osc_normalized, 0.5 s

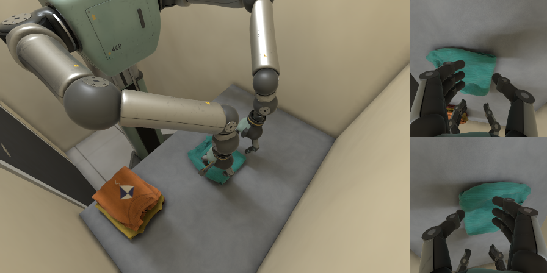R 566 -38 99, -13 7 -99, -99 3 13, 51, tips 0 -36 145, 23 34 147, 0 34 146, -23 34 147. L 577 98 104, -12 -17 -98, 99 -6 -11, 52, tips 0 35 145, 23 -33 147, 0 -34 147, -23 -34 146. Base. Camera 756 -315 785, -38 42 -82, 75 66 -2

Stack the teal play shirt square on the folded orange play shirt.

[-0.005, 0.001, 0.005, 0.000, 0.000, 0.000, 0.18, 0.000, 0.000, 0.000, 0.000, 0.000, 0.000, 0.000, 0.000, 0.000, 0.000, 0.000, 0.000, -0.005, -0.001, 0.004, 0.000, 0.000, 0.000, 0.18, 0.000, 0.000, 0.000, 0.000, 0.000, 0.000, 0.000, 0.000, 0.000, 0.000, 0.000, 0.000, 0.260, 0.000, -0.003]
